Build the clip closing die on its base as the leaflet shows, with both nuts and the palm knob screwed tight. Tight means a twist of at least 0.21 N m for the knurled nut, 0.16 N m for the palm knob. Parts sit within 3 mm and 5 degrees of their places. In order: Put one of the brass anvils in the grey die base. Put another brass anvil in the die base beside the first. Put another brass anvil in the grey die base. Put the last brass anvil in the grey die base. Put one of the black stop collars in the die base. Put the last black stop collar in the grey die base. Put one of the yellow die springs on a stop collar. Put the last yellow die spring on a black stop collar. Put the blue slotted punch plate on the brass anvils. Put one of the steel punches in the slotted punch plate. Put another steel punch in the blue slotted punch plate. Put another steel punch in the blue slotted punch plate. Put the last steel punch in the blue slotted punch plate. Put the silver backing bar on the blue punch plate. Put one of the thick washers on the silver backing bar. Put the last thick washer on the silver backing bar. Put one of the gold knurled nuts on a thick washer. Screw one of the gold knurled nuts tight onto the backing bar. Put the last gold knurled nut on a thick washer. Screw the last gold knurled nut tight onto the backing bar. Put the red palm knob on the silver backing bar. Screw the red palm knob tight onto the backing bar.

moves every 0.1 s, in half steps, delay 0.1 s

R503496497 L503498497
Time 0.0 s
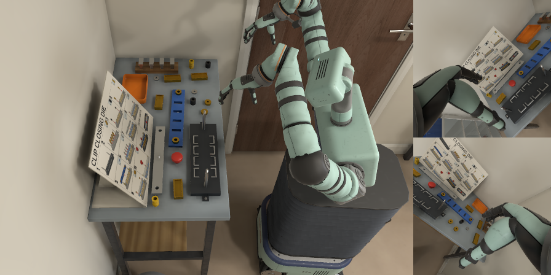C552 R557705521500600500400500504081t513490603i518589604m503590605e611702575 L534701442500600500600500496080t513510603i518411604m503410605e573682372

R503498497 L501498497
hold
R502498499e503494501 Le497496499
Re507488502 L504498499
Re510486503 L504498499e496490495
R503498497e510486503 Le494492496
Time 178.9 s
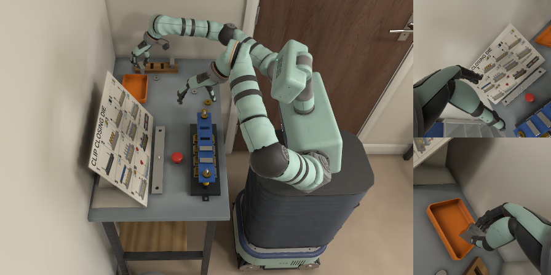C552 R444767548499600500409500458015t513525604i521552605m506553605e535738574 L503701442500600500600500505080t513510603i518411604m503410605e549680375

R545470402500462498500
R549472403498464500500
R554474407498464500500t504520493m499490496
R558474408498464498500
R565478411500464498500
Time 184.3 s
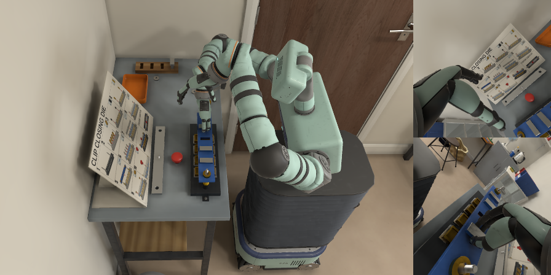C552 R512771475499600500503500400018t513523605i521554606m506554605e527746566 L503701442500600500600500505080t513510603i518411604m503410605e549680375

Rt500498500i500502500m500502500
Rt500496500i500506500m500505500
Ri500505500m500504500
Rt500498500
hold
Ri499500500
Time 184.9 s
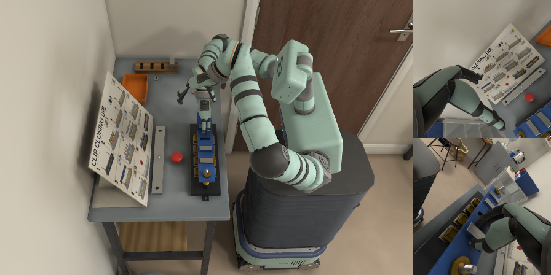C552 R512771475499600500503500400028t513519605i520560606m506559605e527746565 L503701442500600500600500505080t513510603i518411604m503410605e549680375

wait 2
R502482498t500498500i500502500m500503500
R502466498
R504462499m500502500
R504468499
R502480500
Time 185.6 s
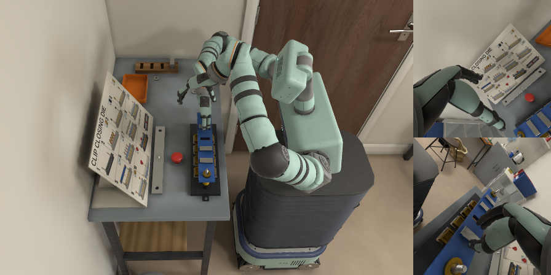C552 R512765475499600500503500400032t513518605i520561606m506562605e526741565 L503701442500600500600500505080t513510603i518411604m503410605e549680375

hold
hold
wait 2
R502498502 B500501500
R503498506 B500503500
R501496508 B500505500
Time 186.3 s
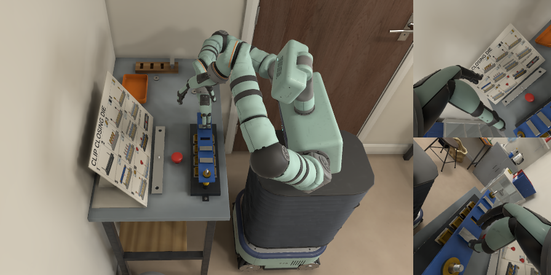C552 R512764475499600500503500400032t513517605i520562606m506562605e527741565 L503701442500600500600500505080t513510603i518411604m503410605e549680375

R502496510 B500506500
R502496512 B500508499
R501496516 B500509499
R499498518 B500510500
R500498522 B500512500
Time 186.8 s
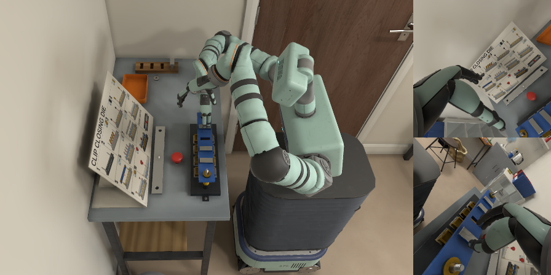C552 R512764475499600500503500400032t513517605i520562606m506562605e530741564 L503701438500600500600500505080t513510603i518411604m503410605e549680370

R502496524 B500513499
R500496524 B500514499
R501498526 B499514500
R501498528 B499515500
R502496530 B500516499
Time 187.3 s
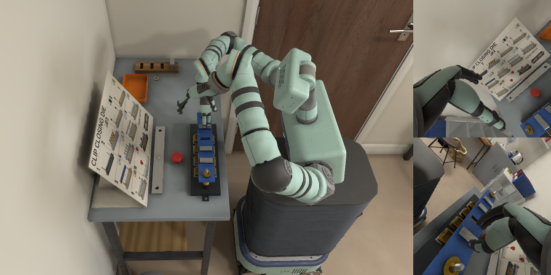C552 R512764475499600500502500400032t513517605i520562606m506562605e537740562 L504701430500600500600500505080t513510603i518411604m503410605e549680363

R499496529 B500516499
R497498529 B500516500
R500498531 B500516500
R500498531 B500516499
R500496531 B500516499
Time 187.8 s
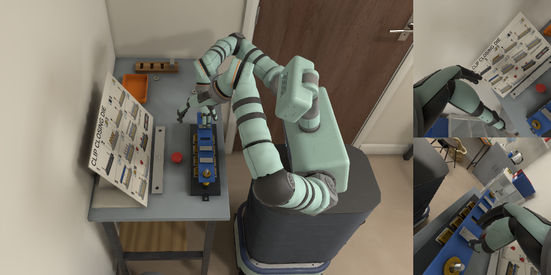C552 R512764475499600500502500400032t513517605i520562606m506562605e544738559 L504701422500600500600500505080t513510603i518411604m503410605e550680354

R501496528 B500516499
R501498526 B500515499
R501498526 B500514500
R501498526 B500514500
R501496524500498500500 B500513499
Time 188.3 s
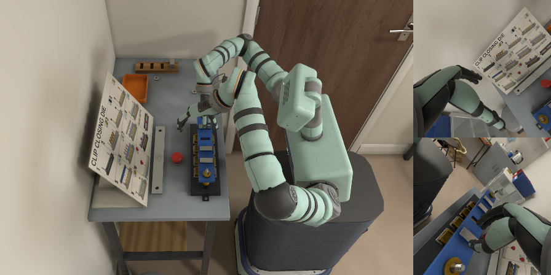C552 R512764475499600500502500400032t513517605i520562606m506562605e552736555 L505701414500600500600500505080t513510603i518411604m503410605e550680346

R500496520 B500511499
R501496518 B500510500
R501498518 B500509500
R501498514 B500508500
R502498510 B500506500
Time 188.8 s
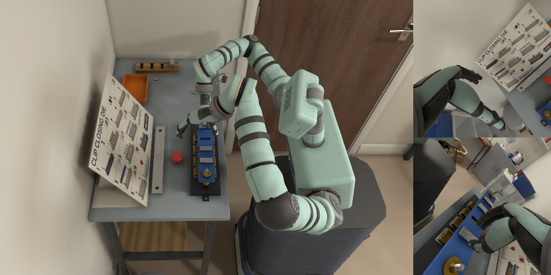C552 R512764475499600500503500400032t513517605i520562606m506562605e556735552 L505701408500600500600500504080t513510603i518411604m503410605e550680341

R502496508 B500504499
B500503499
hold
R502498500
hold
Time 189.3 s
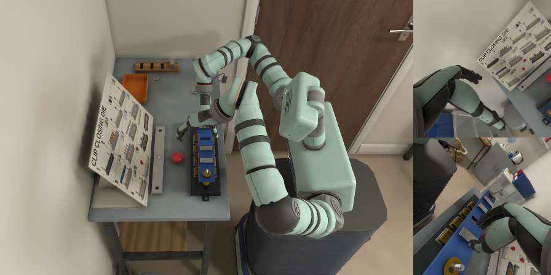C552 R512764475499600500503500400032t513517605i520562606m506562605e557734551 L505701407500600500600500504080t513510603i518411604m503410605e550680339

hold
hold
R497482505500504500500
R490468512500510500500
R481464528500520500500
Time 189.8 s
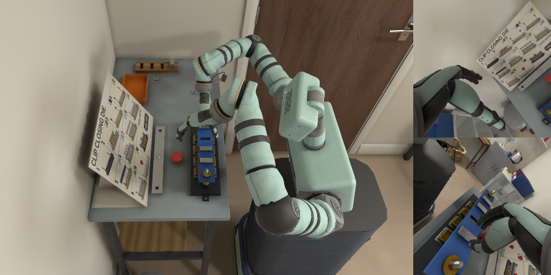C552 R511761477500600500499500400032t513517605i520562606m506562605e558733551 L505701407500600500600500504080t513510603i518411604m503410605e550680339

R470466545502528500500
R462474558502534500500
R459482569500536502500
R456492578500536502500
R457500584502534500500
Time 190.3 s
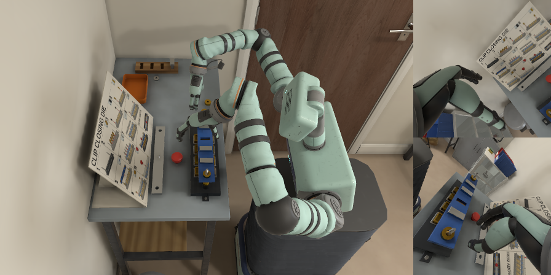C552 R500755494500600500468500405032t513517605i520562606m506562605e566726553 L505701407500600500600500504080t513510603i518411604m503410605e550680339

R460506587502534500500
R462510589502534502500
R467514590502534502500
R469518590502534502500
R471520591502534502500
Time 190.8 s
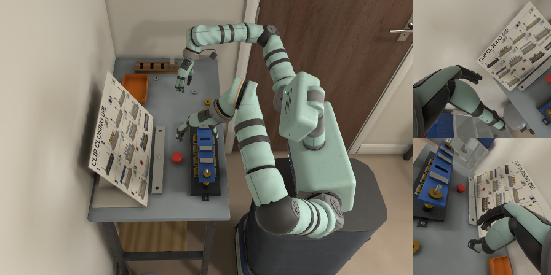C552 R489759519500600500440500420032t513517605i520562606m506562605e572722554 L505701407500600500600500504080t513510603i518411604m503410605e550680339

R473520591502534500500
R475520592500536500500
R478520594500536502500
R480522594502536502500
R482522593502534502500
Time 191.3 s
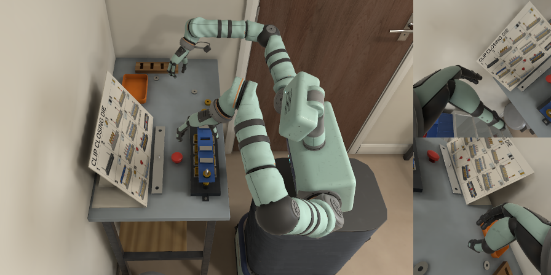C552 R482765545500600499417500444032t513517605i520562606m506562605e572724554 L505701407500600500600500504080t513510603i518411604m503410605e550680339

R482522593502534502500
R482522593502536500500
R481524591502536500500
R481524589502536502500e464532495
R481524581502534502500
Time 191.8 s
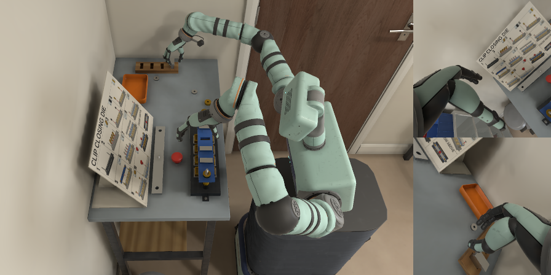C552 R476772571500600499403500474032t513517605i520562606m506562605e566732554 L505701407500600500600500504080t513510603i518411604m503410605e550680339

R483522569502532502500
R487522549502524502500
R494518530502516500500
R498510513502508500500
hold
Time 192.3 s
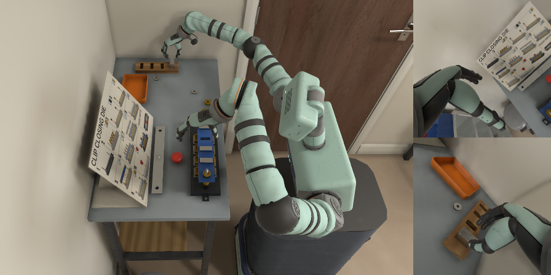C552 R473778584500600499400500493032t513517605i520562606m506562605e560737552 L505701407500600500600500504080t513510603i518411604m503410605e550680339

hold
hold
hold
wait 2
R501494496
hold
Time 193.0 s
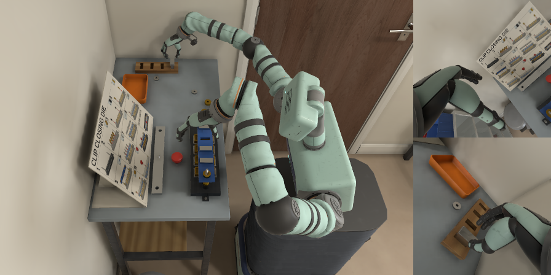C552 R472778583500600500400500493032t513517605i520562606m506562605e560737552 L505701407500600500600500504080t513510603i518411604m503410605e550680339

hold
hold
R506514497
R507532497
R506532497
R504526497
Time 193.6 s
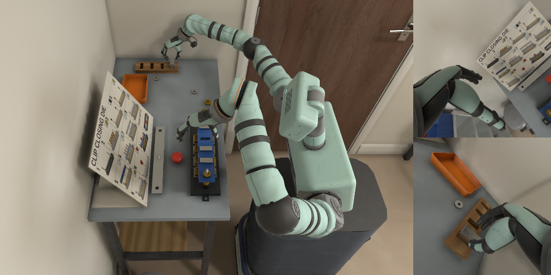C552 R473783583500600500400500493032t513517605i520562606m506562605e560739552 L505701407500600500600500504080t513510603i518411604m503410605e550680339

R504514497502502500500
hold
R504494497500500500500
hold
hold
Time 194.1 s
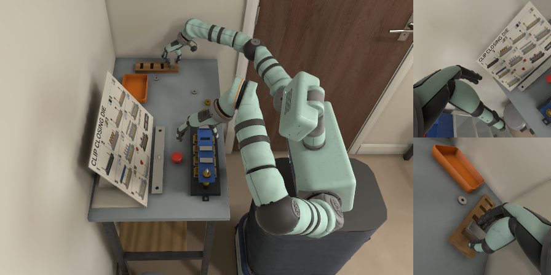C552 R473786583500600500400500494032t513517605i520562606m506562605e561740553 L505701407500600500600500504080t513510603i518411604m503410605e550680339

Rt500503500i500496500m500497500
Rt500506500i500494500m500495500
Ri500493500
Rt500505500i500493500m500495500
Rt500504500i500493500m500495500
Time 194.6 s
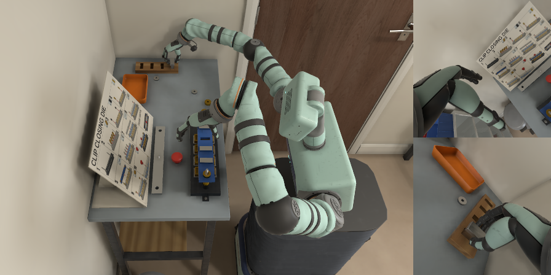C552 R473786583500600500400500494020t513523605i520554606m506557605e561740553 L505701407500600500600500504080t513510603i518411604m503410605e550680339

Rt500504500i500497499m500495500
Rt500499500i500499499m500495500
Rt500504499i499495499m500499500
Rt501513496i499491498m499496498
Rt502521493i498489496m499493496
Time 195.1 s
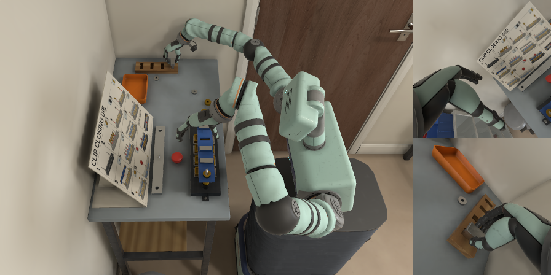C552 R473786583500600500400500494016t513523605i520552606m505553605e561740553 L505701407500600500600500504080t513510603i518411604m503410605e550680339

Rt502522492i498488496m499492496
hold
Ri498488496
hold
hold
R504480497
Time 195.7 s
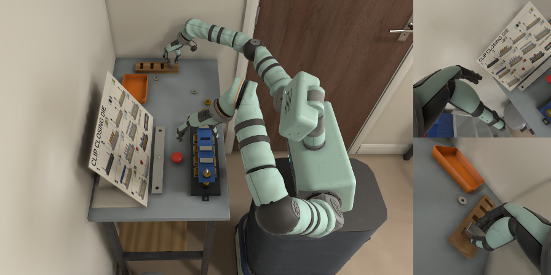C552 R473786583500600500400500494015t513525604i520552606m505552605e561740553 L505701407500600500600500504080t513510603i518411604m503410605e550680339

R504466497
R503462493
R504464487
R509466472500496502500
R511468451500488502500
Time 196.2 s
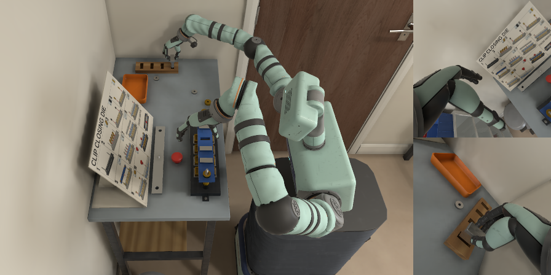C552 R473779581500600500400500494015t513525604i520552606m505553605e563736553 L505701407500600500600500504080t513510603i518411604m503410605e550680339

R517466431500478500500
R522462414500468500500
R526462405500464500500
R530464402498464498500
R534468404498462498500
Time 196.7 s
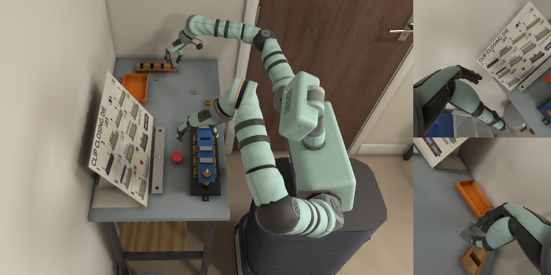C552 R478771561500600501405500469015t513525604i520552606m505553605e572726554 L505701407500600500600500504080t513510603i518411604m503410605e550680339

R536470405498462500500
R536470403498462500500
R536470401498462498500
R536470403498462498500
R536470401498462500500
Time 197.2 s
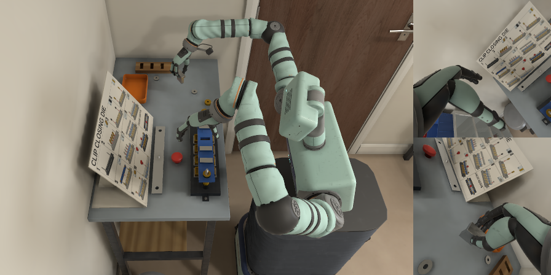C552 R487764535500600501421501438015t513525604i520552606m505553605e577717553 L505701407500600500600500504080t513510603i518411604m503410605e550680339

R533472400498462500500
R531472400498462498500
R529472400498464498500e471534506
R529474399498464500500
R531476396500462500500
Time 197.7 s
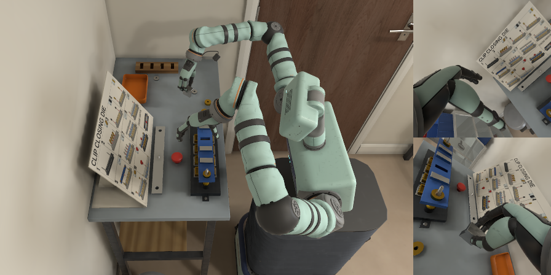C552 R494758508500600501447501415015t513525604i520552606m505553605e572721553 L505701407500600500600500504080t513510603i518411604m503410605e550680339

R531480398500462500500
R531484398498464500500
R535490399498464498500
R540496401498464498500
R542504404498464500500
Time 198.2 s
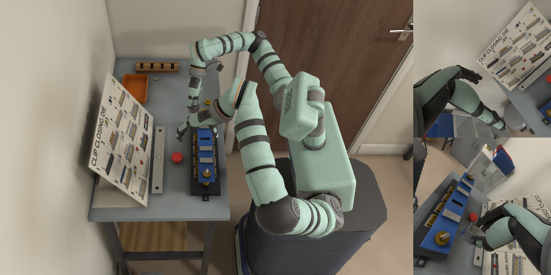C552 R503755481500600501479501402015t513525604i520552606m505553605e555732550 L505701407500600500600500504080t513510603i518411604m503410605e550680339

R544514414498464500500
R540520425500466500500
R530524447500478500500
R521524469498488500500t502520493i498486495m500491496
R511512486
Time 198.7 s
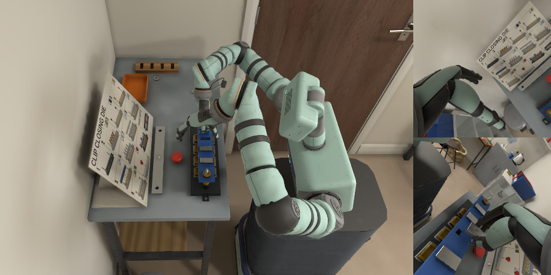C552 R512761462499600501505501400015t513525604i520552606m505553605e544739543 L505701407500600500600500504080t513510603i518411604m503410605e550680339

hold
R502496500
hold
hold
hold
R500500500502510498500
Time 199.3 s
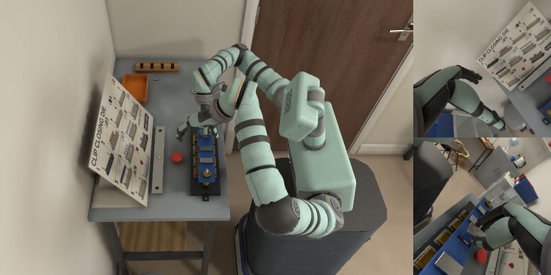C552 R513762461499600500507500400014t512525604i521551606m505553605e544740543 L505701407500600500600500504080t513510603i518411604m503410605e550680339

R500504500502516498500
R500508500502512500500
R502508500
R502504500
hold
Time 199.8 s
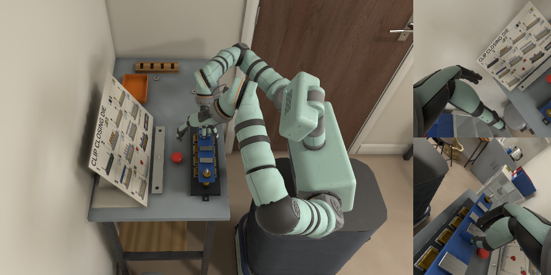C552 R513764461501600501498502400014t512525604i521551606m505553605e546740544 L505701407500600500600500504080t513510603i518411604m503410605e550680339

R504496497t504521493
hold
hold
R502506500
R502518500
